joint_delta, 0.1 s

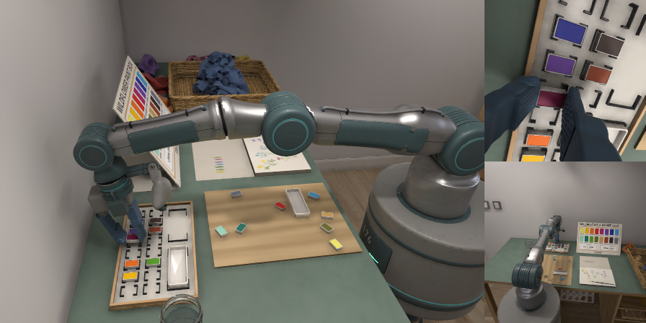R joints 2 76 26 0 90 -91, 761 -30 40, -21 1 -98, -98 2 21, 28. Torso joints 161. Base. Camera 651 634 671, -16 -82 -55, -98 17 4

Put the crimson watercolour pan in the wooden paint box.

R501496512500492500497 B500500500
